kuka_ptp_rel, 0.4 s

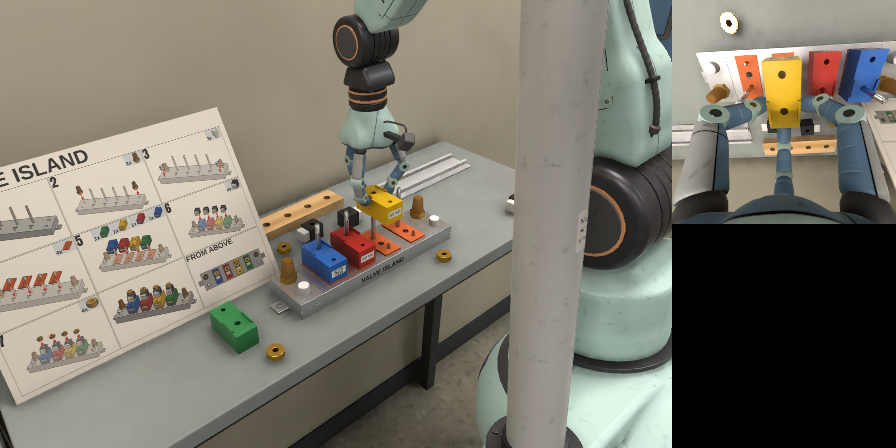R joints 0 11 122 0 42 -56, 366 1 127, -5 0 -100, 55 84 -3, 35, tips 0 -27 146, 24 13 146, -19 11 145. Torso joints 280. Base. Camera -241 555 586, 66 -52 -54, -63 -77 -3

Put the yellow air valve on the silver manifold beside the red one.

PTP_REL {A1 0.00, A2 0.57, A3 0.17, A4 0.00, A5 -0.73, A6 0.00}
GRIP(20.3)
SET_thumb({thumb_x 0.0, thumb_y 0.9, thumb_z -0.1})
SET_index({index_x 0.8, index_y -1.1, index_z -0.2})
SET_middle({middle_x -0.1, middle_y 1.1, middle_z 1.0})
